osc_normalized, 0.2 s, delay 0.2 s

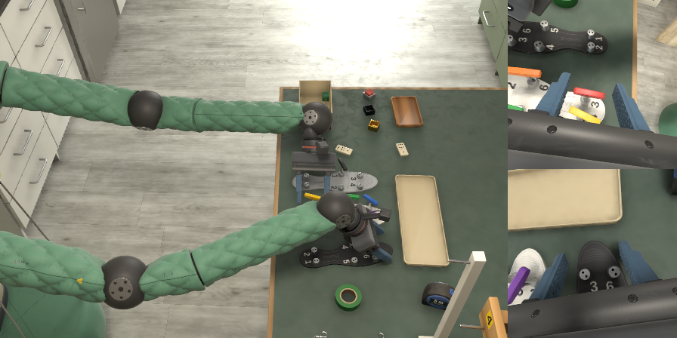R 1205 -207 36, 61 2 -79, 3 -100 0, 68. L 1043 -85 81, -10 -74 -67, -99 13 0, 57. Camera 907 -962 1229, -1 65 -76, 100 -5 -5

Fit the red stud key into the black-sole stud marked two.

[-0.005, -0.001, -0.048, 0.000, 0.000, -0.001, -0.25, -0.002, 0.003, -0.053, 0.000, 0.000, -0.001, -0.04]
